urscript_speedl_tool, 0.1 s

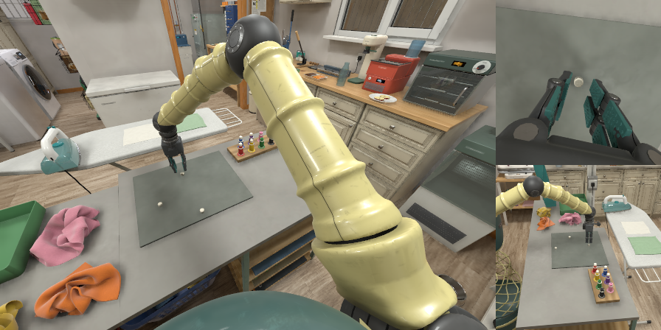R -327 557 646, 0 100 1, 95 0 32, 31. Base. Camera 626, 0 65 76, 100 0 0

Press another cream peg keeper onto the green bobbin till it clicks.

speedl(in_tool([0.000, 0.000, 0.000, 0.00, 0.00, 0.00]), a=5)
rq_move(183)
set_base([0.000, 0.000, 0.00])
